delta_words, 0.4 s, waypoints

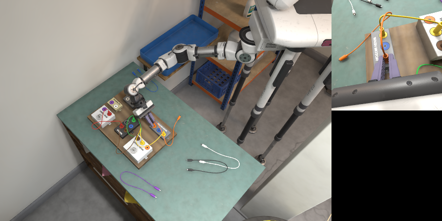R -43 1324 763, 52 68 -52, -70 -1 -71, 11. Base. Camera 1385, 2 84 54, 100 -2 0

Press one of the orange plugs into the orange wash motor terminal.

R right 1 tipaway 1 open 10 B500500500
